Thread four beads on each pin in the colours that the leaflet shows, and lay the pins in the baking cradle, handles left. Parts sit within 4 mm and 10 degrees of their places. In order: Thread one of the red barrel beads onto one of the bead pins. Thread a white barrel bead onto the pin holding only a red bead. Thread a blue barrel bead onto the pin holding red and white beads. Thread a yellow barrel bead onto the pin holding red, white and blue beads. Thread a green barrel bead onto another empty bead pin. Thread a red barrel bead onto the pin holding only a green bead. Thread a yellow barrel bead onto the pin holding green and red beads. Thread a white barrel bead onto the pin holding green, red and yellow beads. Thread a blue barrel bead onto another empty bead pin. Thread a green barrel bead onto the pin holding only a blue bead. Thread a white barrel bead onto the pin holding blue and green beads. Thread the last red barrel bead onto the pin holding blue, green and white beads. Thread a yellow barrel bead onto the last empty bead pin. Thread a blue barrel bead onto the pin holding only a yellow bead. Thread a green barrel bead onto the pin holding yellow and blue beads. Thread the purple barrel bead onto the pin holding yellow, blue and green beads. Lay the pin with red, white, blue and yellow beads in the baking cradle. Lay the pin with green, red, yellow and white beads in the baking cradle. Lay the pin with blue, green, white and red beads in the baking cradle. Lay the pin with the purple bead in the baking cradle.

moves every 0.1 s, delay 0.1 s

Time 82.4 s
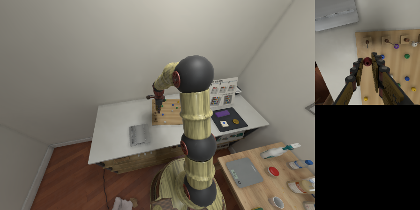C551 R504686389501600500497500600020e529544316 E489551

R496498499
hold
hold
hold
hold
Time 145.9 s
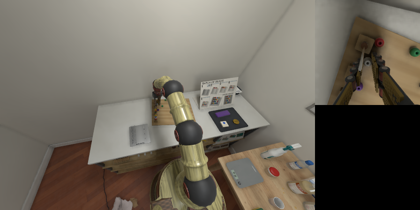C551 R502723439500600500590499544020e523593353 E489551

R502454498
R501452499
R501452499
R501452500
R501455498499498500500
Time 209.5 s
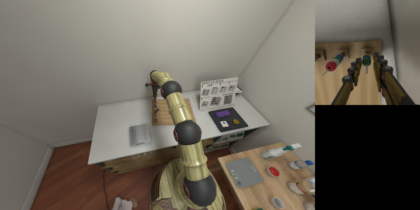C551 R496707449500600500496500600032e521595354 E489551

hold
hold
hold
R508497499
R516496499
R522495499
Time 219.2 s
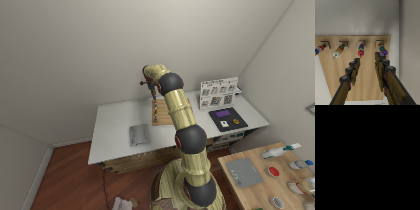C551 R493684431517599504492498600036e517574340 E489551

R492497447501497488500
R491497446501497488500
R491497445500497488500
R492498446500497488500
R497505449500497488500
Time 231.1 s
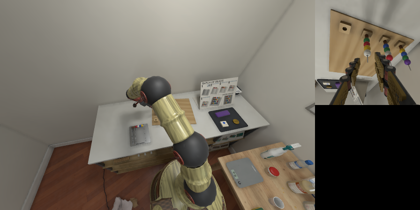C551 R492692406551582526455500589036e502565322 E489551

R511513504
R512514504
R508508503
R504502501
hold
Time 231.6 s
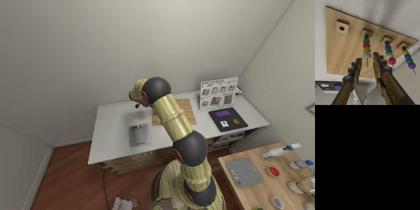C551 R496698408551582525455500589023e503568325 E489551

R501498499
R501498499500500500480
hold
hold
hold
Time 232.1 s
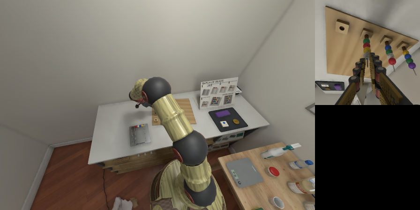C551 R496698408551582525455500589005e503569325 E489551

hold
hold
hold
hold
R501496500
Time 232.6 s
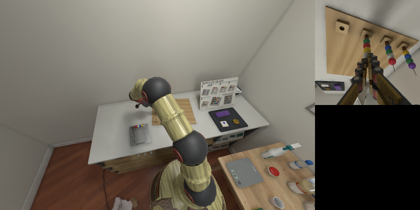C551 R496698408551582525455500589001e503569325 E489551

R501487499
R502475499
R502466499
R502462498
R501457499
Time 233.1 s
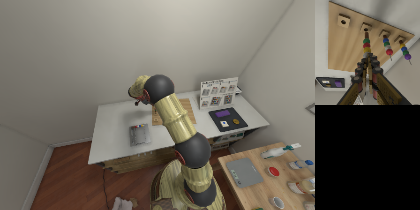C551 R496687408551582526455500589001e505564322 E489551

R501452499500500501500
R501448499497501507500
R502448498495502514500
R498454491494503518500
R494465480493503518500
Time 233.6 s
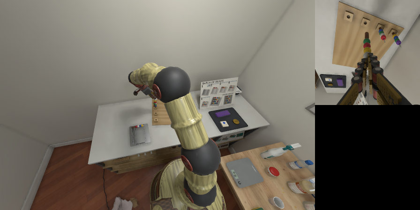C551 R496661407539589521457497590001e514551313 E489551

R487482468493502518500
R482497459493502518500
R480503455493503518500
R481504455493503519500
R483508456493503519500
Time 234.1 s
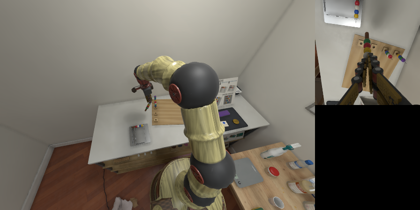C551 R486656389509599509462495593001e524541300 E489551

R484515459493502519500
R486525465493502519500
R489534472493502519500
R494542480493503519500
R497546486493503519500
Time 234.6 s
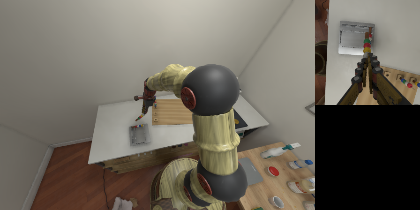C551 R478669371475597497468494595001e530538294 E489551

R499548489493502518500
R499548490494502518500
R499548491494503519500
R501549491494503519500
R502549493494503518500
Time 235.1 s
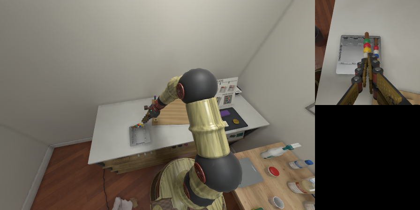C551 R476695365444582487474497597001e532551311 E489551

R502548495495503518500
R503540497495503519500
R504529498495503517500
R503515498496503511500
hold
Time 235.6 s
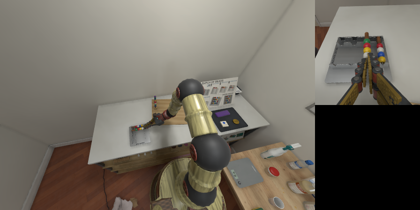C551 R477715363421559483479500598001e537576332 E489551

R501499498
hold
R501500499
R500505499500499501500
R500509498
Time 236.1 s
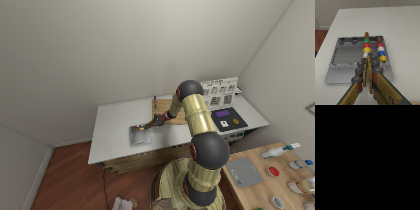C551 R477716363420557484480500598001e538579335 E489551

R500512498
R501510499
R501505499
hold
hold
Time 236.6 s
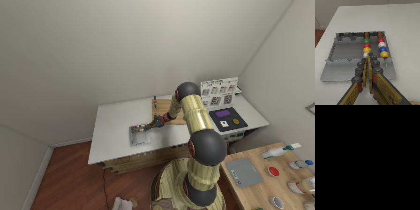C551 R476721363419557483479500598001e537584337 E489551

hold
R501499499500500500510
R501499499500500500508
hold
hold
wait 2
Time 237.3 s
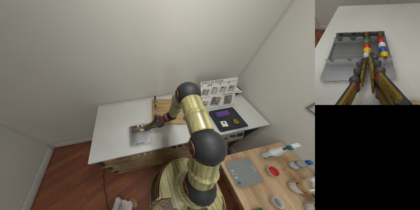C551 R477721363419557483480500598011e537584337 E489551

hold
hold
R505488500
R510478502500500499522
R512473508502500492500
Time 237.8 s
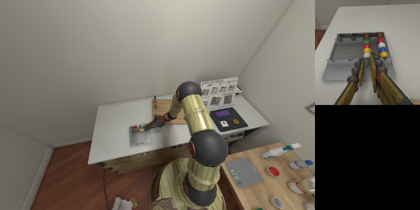C551 R478718363419557483480500598014e538582336 E489551

R510475512503500485500
R506476519503500482500
R504479524503499481500
R503480528504499481500
R502480529504500481500
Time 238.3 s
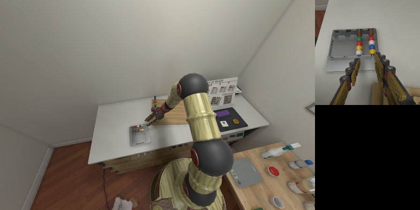C551 R482707373439578487479500598036e535565327 E489551

R502480529504500481500
R502480529504500481500
R502481529504500481500
R501481529504500481500
R502483530504500481500
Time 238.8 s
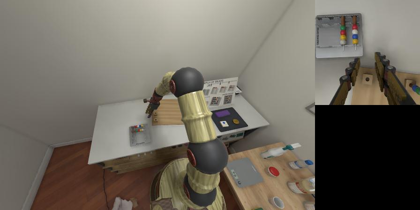C551 R483697389469595493479501598036e528557322 E489551

R502484531505500481500
R502486532505500480500
R502487532505500480500
R503489533505501481500
R503490533504501481500
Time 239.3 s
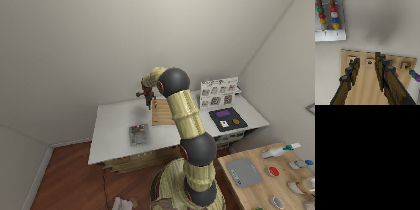C551 R484690406504600500480501598036e518560325 E489551

R503491533504500481500
R504493532505500480500
R509499530505500480500
R512505527505500481500
R513510519505500481500
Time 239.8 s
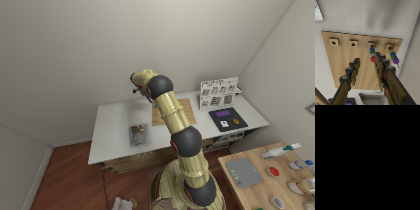C551 R487688423538592507480501598036e506573334 E489551

R512510510504499482500
R507506502503499488500
R504501499
hold
hold
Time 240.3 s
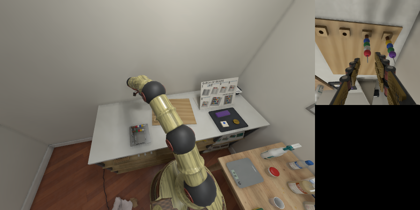C551 R491692427556582511480500598036e500584339 E489551

R501499500
hold
R503503500500500500484
R509509501
R512512501
